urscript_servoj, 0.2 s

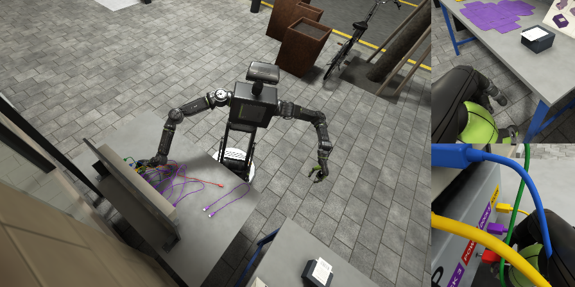R joints 72 58 -101 55 40 -65 160, 532 -672 57, 53 -33 -78, -54 -84 -1, 3, tips 16 34 124, 16 60 125, 7 45 62, -10 43 56, -22 42 51. L joints -43 59 48 122 60 -53 64, 398 459 180, 40 -44 -81, -74 -67 0, 18, tips 15 -24 124, 15 -70 125, 7 -43 74, -10 -41 66, -21 -39 59. Torso joints 457. Base. Camera 1045 -154 1310, -57 -3 -82, -17 98 8
servoj([1.2526, 1.0137, -1.7612, 0.9681, 0.7035, -1.1364, 2.7868]) # right
rq_move(246) # right
set_thumb([0.016, 0.034, 0.124]) # right
set_index([0.016, 0.060, 0.125]) # right
set_middle([0.007, 0.045, 0.062]) # right
set_ring([-0.010, 0.043, 0.056]) # right
set_little([-0.022, 0.042, 0.051]) # right
servoj([-0.7552, 1.0235, 0.8416, 2.1211, 1.0539, -0.9184, 1.1201]) # left
rq_move(208) # left
set_thumb([0.015, -0.024, 0.124]) # left
set_index([0.015, -0.070, 0.125]) # left
set_middle([0.007, -0.043, 0.074]) # left
set_ring([-0.010, -0.041, 0.066]) # left
set_little([-0.021, -0.039, 0.059]) # left
set_torso([0.457])
set_base([0.000, 0.000, 0.0000])

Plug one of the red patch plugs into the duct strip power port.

servoj([1.2504, 0.9976, -1.7576, 0.9366, 0.7093, -1.1270, 2.7739]) # right
rq_move(255) # right
set_thumb([0.016, 0.048, 0.119]) # right
set_index([0.018, 0.045, 0.120]) # right
set_middle([0.007, 0.045, 0.063]) # right
set_ring([-0.010, 0.043, 0.055]) # right
set_little([-0.022, -0.039, 0.059]) # left
set_base([0.000, 0.000, -0.0001])
